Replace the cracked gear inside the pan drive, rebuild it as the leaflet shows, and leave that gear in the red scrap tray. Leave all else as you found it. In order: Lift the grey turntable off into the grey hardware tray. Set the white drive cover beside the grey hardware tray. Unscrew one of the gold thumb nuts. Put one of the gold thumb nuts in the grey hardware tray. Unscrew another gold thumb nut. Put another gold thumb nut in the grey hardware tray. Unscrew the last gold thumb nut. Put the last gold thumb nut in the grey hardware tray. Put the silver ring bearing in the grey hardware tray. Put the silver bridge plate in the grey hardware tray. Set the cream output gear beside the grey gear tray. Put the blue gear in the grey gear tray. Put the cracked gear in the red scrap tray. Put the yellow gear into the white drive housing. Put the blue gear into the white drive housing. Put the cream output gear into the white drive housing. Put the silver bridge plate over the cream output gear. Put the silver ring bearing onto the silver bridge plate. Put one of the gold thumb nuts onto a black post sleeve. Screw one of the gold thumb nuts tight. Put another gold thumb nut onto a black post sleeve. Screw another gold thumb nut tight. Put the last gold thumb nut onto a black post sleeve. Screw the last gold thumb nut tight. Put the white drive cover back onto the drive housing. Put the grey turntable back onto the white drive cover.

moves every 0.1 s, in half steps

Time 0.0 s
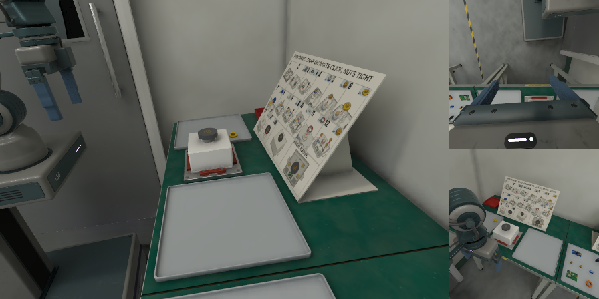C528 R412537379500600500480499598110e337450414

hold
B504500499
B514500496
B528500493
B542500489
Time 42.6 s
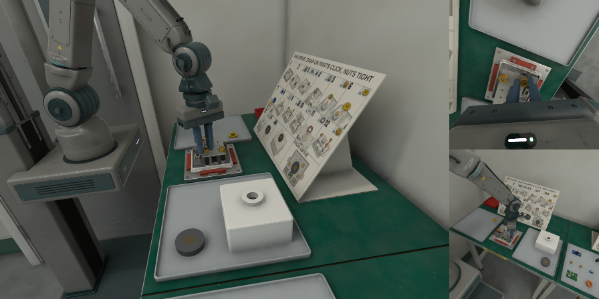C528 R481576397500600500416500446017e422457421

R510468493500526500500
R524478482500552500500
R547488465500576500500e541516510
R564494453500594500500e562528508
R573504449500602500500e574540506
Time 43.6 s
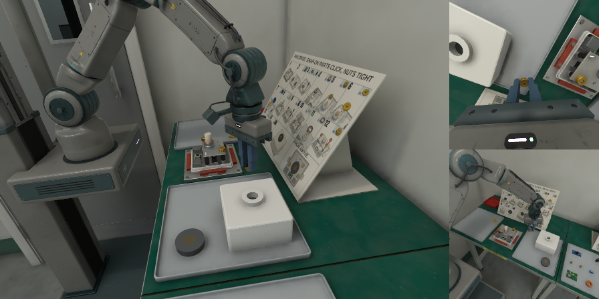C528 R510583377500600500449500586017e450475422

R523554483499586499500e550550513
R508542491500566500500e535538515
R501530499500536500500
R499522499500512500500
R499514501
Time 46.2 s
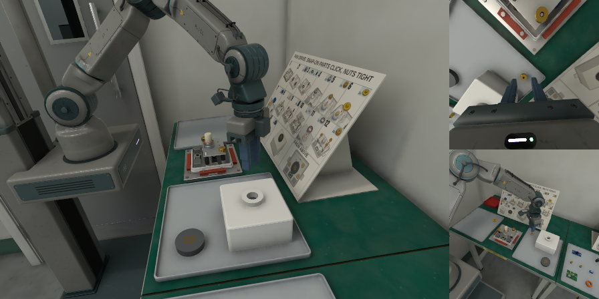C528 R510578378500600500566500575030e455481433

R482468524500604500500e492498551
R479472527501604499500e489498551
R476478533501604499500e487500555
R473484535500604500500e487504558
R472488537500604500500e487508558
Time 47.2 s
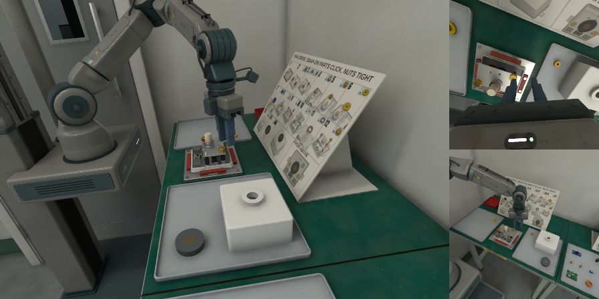C528 R496572397501600500544500410030e449486465

R479510530500604500500
R482512524500602500500e506542545
R487514516500586500500e510542535
R493516510500566500500e509534523
R497518503501538499500e509522508
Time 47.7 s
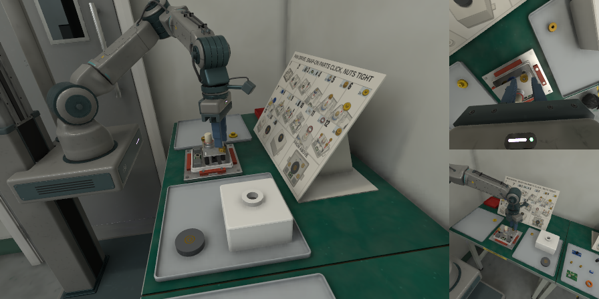C528 R492576402500600499468500405030e449495476

R500520500
R500518500
R500514500
R499508499
R500506500
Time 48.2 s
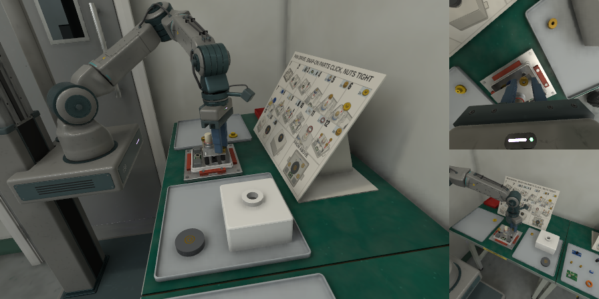C528 R492580402500600500466500406030e451497476

hold
R500500500
hold
hold
R500500500500500500470
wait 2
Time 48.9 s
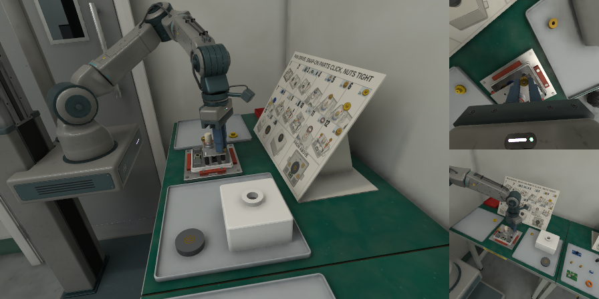C528 R492580402500600500466500406017e451497476

hold
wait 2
R499500499499454501500
R500500497499408501500e489466480
R500500497501390501500
R500500497500390503500e487458470
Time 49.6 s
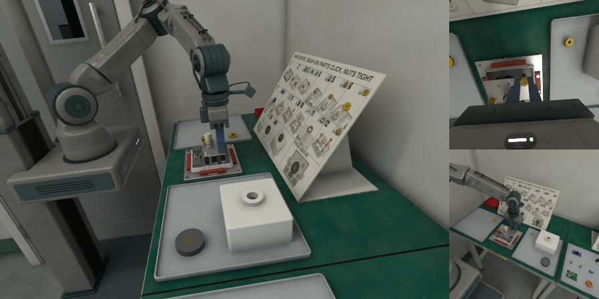C528 R492580401500600500520500402016e449491472

R500500497499390501500
R501500496500390500500e484460468
R503500497500390500500
R503500497500390500500
R503500497499390501500e484462459
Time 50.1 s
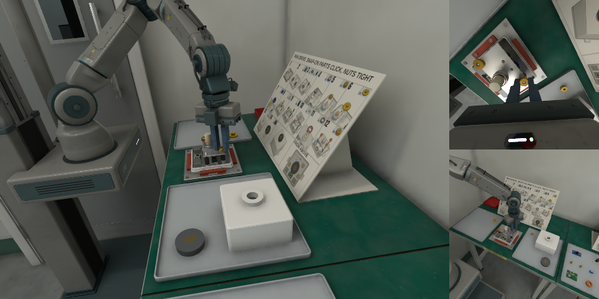C528 R492580401500600500594500467016e444480463

R503500497499390501500
R503500497500390500500e487470459
R503500497500390500500
R504500499499390501500
R504500499499390501500
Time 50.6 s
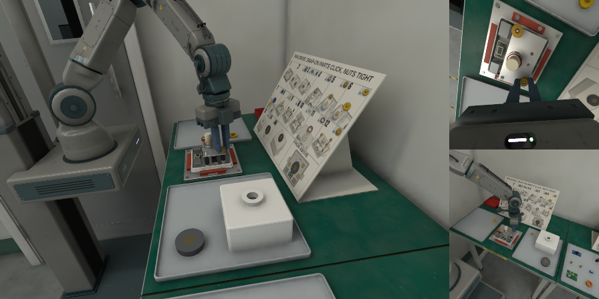C528 R492580401500600500576500565016e440471451

R504500499499390501500e487478459
R504500499500390500500
R503500500500390500500e489484463
R503500500500390500500
R503500500499390501500
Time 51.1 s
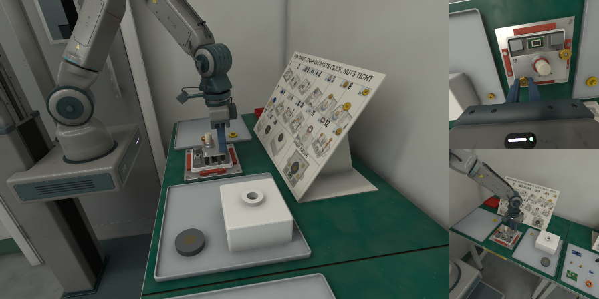C528 R493580402500600501483499599016e436466440

R503500500499390501500
R501500499500390500500e489490469
R501500499500388500500
R501500499500388500500
R501500499500390500500
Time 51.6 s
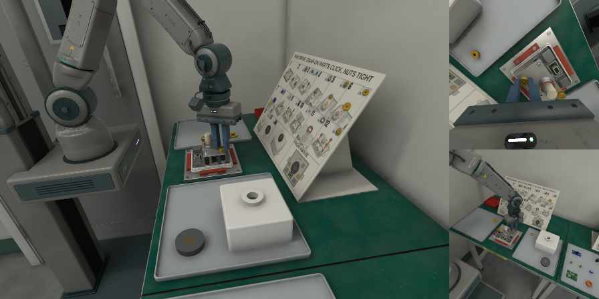C528 R492580402499600500406499534016e433463431

R501500499500390500500
R501500499500398500500e494494477
R501500499500436500500
hold
hold
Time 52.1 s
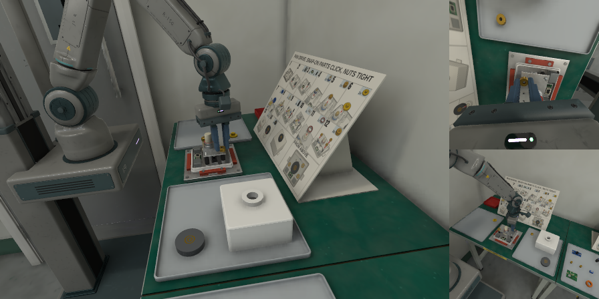C528 R492580402500600500406500465016e432462426

hold
R500500500500500500500
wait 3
R500500500500502500510
hold
hold
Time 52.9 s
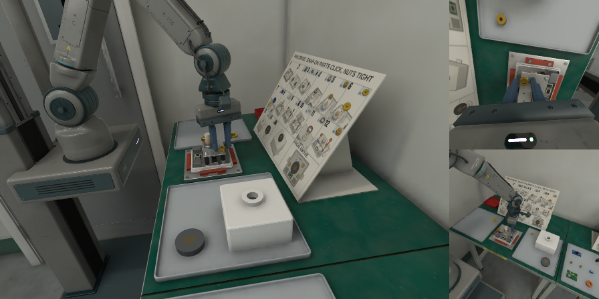C528 R492579402500600500406500466026e432462426

hold
R500500500500518500500
R501500499500560500500
R501502499500596500500
R500502497500608500500
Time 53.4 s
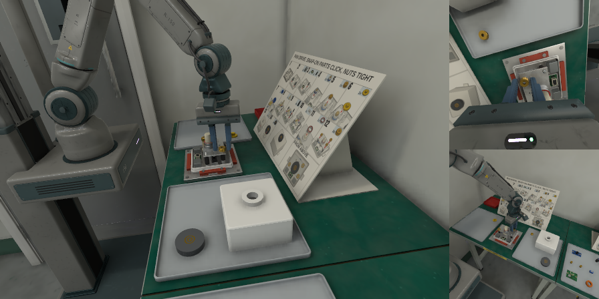C528 R492580402500600500401500516026e433462429

R500500497501610499500e509506531
R499500499501610499500
R500500500500610500500
R500500500500610500500
R500500500500610500500e510514538
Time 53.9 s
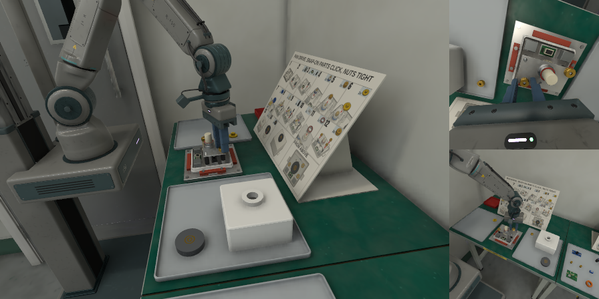C528 R492580402500600500463500593026e435464437

R500500500500610500500
R500500500500610500500
R500500497501612499500e516518541
R500500500501612499500
R501500501500610500500
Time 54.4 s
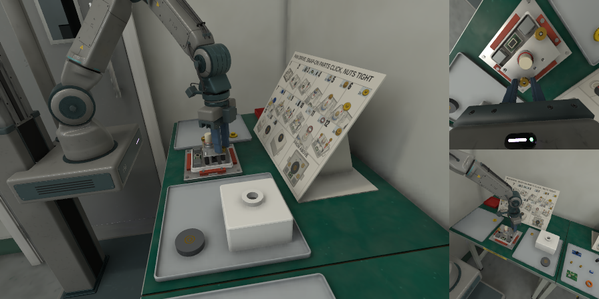C528 R492580402500600500562500578026e439469448

R500500500500610500500
R500500500500610500500e517530545
R500500500500610500500
R500500500501610499500
R499500499501610499500e517536542
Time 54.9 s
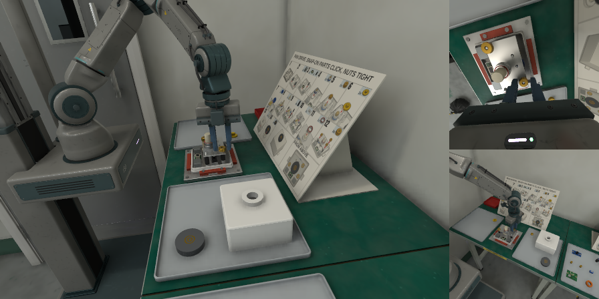C528 R492580401500600500599500486026e443477459

R499500499500610500500
R501502501500610500500
R500502500500610500500
R499500499500610500500e517544537
R500500500499610499500
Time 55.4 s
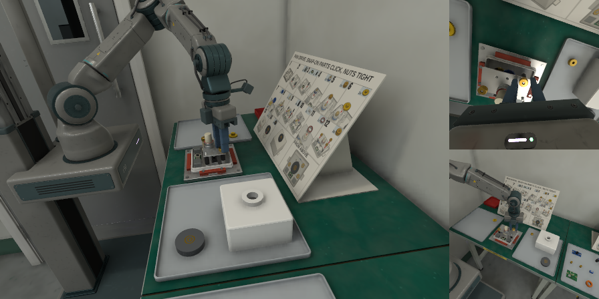C528 R492580401500600500538500408026e448488470

R500500500499592499500
R500500500501550499500
hold
R500500500500502500500
R500500500500500500474
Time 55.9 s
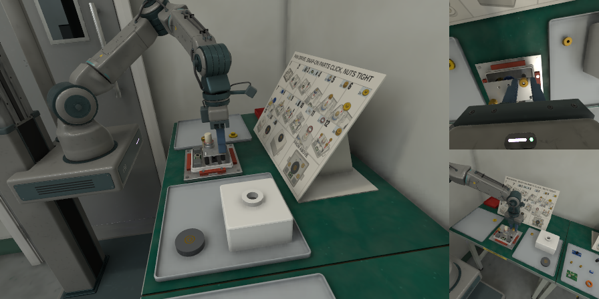C528 R492580401500600500506500400026e450493473

hold
hold
hold
R499500499500482500500
R499500499499440501500e493482490
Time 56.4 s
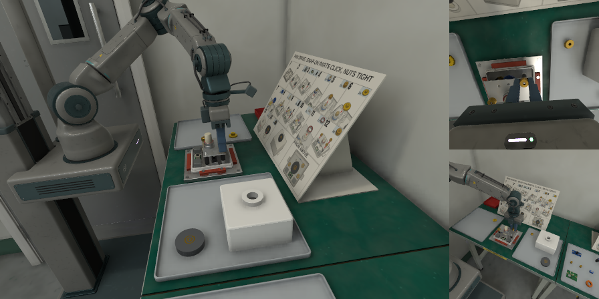C528 R492580402500600500517500401017e449492472

R499500499499404501500
R500500497499392501500e486460472
R500500497500390500500
R500500497500390500500e482460465
R500500497499390501500
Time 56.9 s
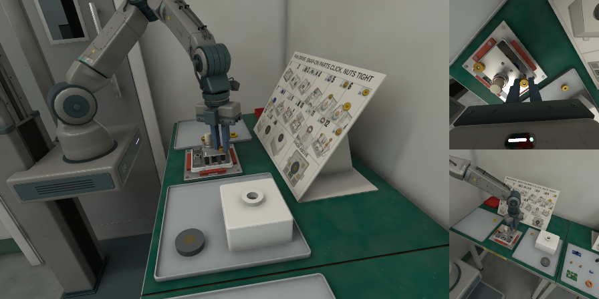C528 R492580402500600500593500463017e445481465

R500500497499390501500
R500500497500388500500e484464459
R500500497500388500500
R500500497499390501500
R500500497499390501500
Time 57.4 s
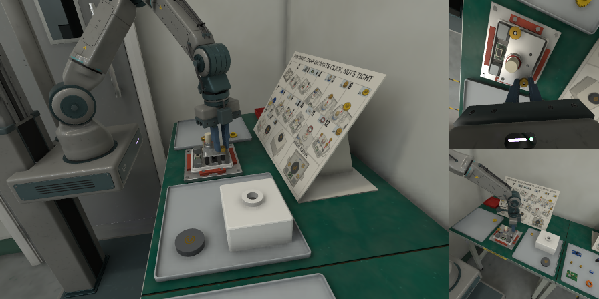C528 R492580402501600500579500561017e440472453

R501500499499390501500
R501500499499390501500e487482462
R501500499499390501500
R501500499499390501500
R501500499499390501500
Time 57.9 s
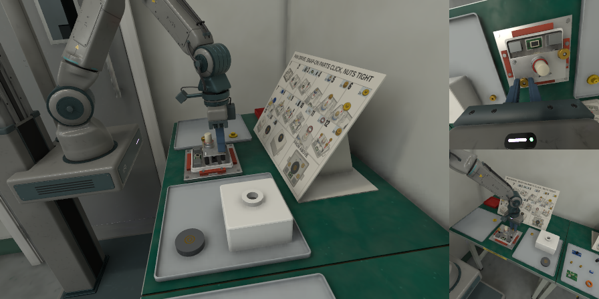C528 R492580402500600500487500599017e436466441

R501500499500390500500e491488466
R501500499500388500500
R501500499500388500500
R501500499500390500500
R501500499499390501500
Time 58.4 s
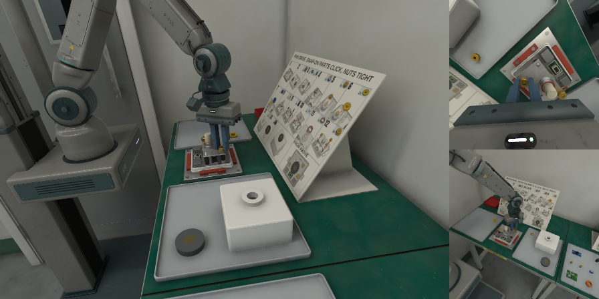C528 R492579402500600500408500539017e433463432

R500500500499390501500e493494476
R500500500500390500500
R500500500500408500510
R500500500500450500509
R500500500500484500500
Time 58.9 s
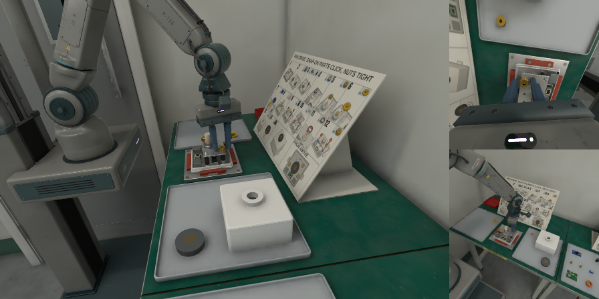C528 R492579401500600500406500466026e432462426

hold
R500500500500518500500
R500500500500562500500
R500502500501596499500e507506530
R499500501501608499500
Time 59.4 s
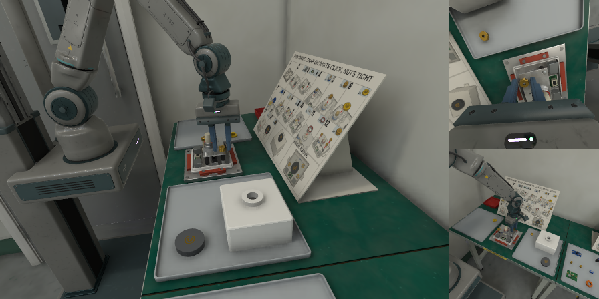C528 R492580401500600500401500515026e433462429

R499500501500610500500
R500500500500612500500
R501500499500612500500
R500500500501610499500e511512537
R500500500501610499500
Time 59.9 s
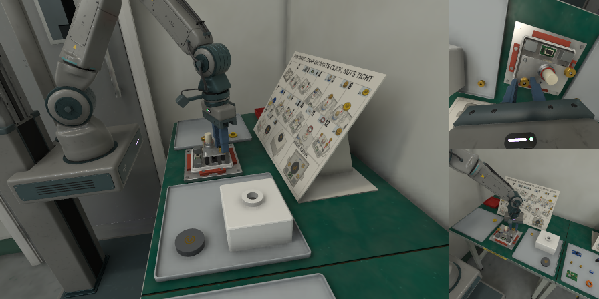C528 R492580401501600500464500593026e435464437

R500500500500610500500
R501500499500610500500
R500500500500610500500e516518541
R500500500501610499500
R500500500501610499500e516524544
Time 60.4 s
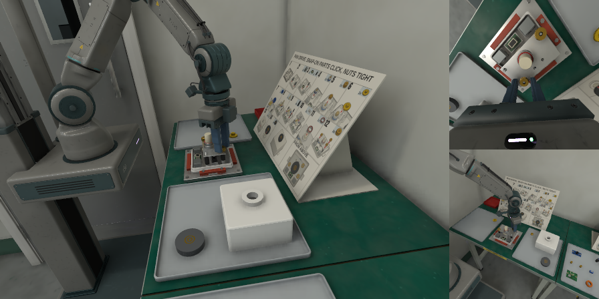C528 R492579401501600500562500578026e438469448

R500500500500610500500
R501500501500610500500
R500502500501610499500
R499502499501610499500e518536544
R500500500500610500500
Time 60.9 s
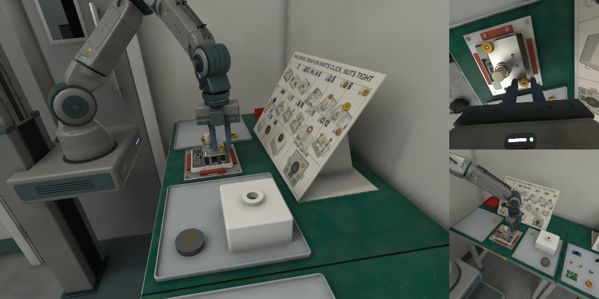C528 R492580401500600500599500486026e443477460

R501500501500610500500
R499500499500610500500
R499500499500610500500e518544538
R500500500500610497500
R501500501500610497500
